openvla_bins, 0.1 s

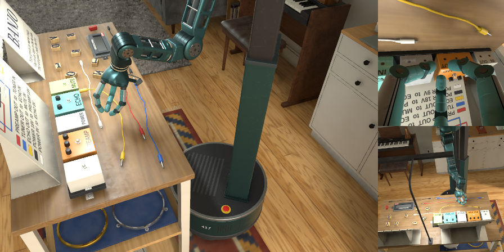R -286 -57 1151, -32 92 21, 12 26 -96, 22, tips 0 -18 152, 19 11 152, -15 9 152. Base. Camera 1668, 1 -74 -68

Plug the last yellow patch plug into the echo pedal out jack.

134 134 121 138 110 112 39 128 128 128 128 128 128 128 128 128 128 128 128
